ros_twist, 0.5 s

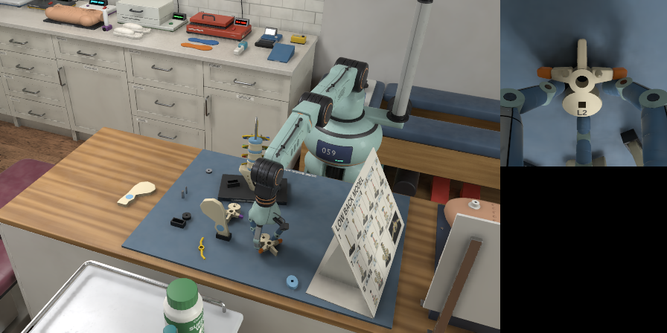R 710 -88 31, 0 0 -100, 47 -88 0, 49, tips 0 -33 147, 28 16 146, -28 16 146. Base. Camera 1747 229 1054, -77 -28 -57, -36 93 3

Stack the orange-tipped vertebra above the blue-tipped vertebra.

twist: {linear: {x: 0.000, y: 0.000, z: 0.000}, angular: {x: 0.00, y: 0.00, z: 0.00}}
gripper: {position: 0.020}
thumb: {thumb_x: 0.000, thumb_y: 0.029, thumb_z: -0.005}
index: {index_x: -0.029, index_y: -0.018, index_z: -0.007}
middle: {middle_x: 0.030, middle_y: -0.017, middle_z: -0.006}
cmd_vel: {linear: {x: 0.000, y: 0.000}, angular: {z: 0.000}}
